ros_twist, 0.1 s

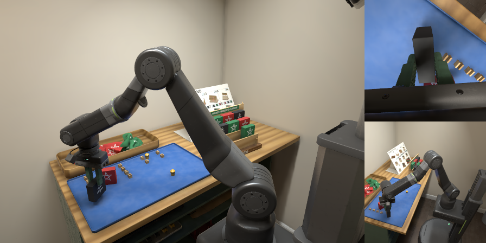R 530 315 94, 0 0 -100, 79 61 1, 26. Base. Camera -268 495 618, 75 -56 -36, -60 -80 -2

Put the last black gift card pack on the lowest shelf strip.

twist: {linear: {x: -0.060, y: -0.280, z: 0.063}, angular: {x: 0.03, y: -0.03, z: -0.28}}
gripper: {position: 0.000}
cmd_vel: {linear: {x: 0.000, y: 0.000}, angular: {z: 0.00}}
